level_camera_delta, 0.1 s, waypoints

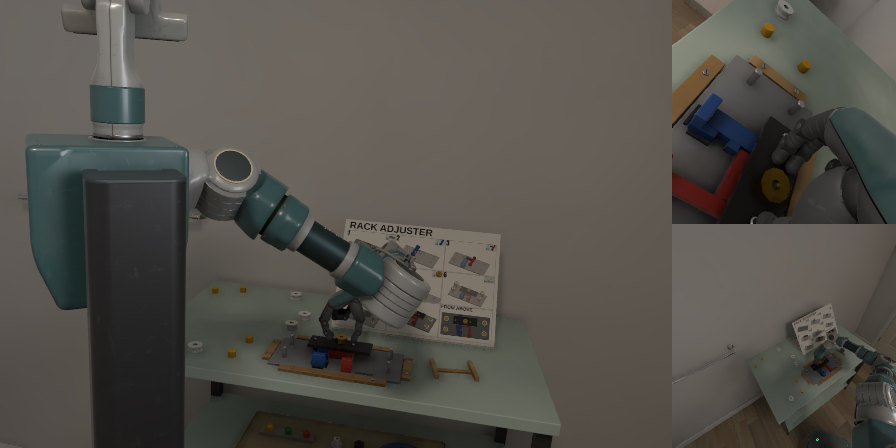R 52 569 1244, 1 100 0, -98 1 20, 42, tips 15 19 124, 24 75 125, 7 75 125, -10 41 66, -21 39 60. Base. Camera 1478, 2 23 97, 100 -7 0

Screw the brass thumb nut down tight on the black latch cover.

R500499500500468500501t500499500i500501500m500500500r500500499l500500500 B500500500
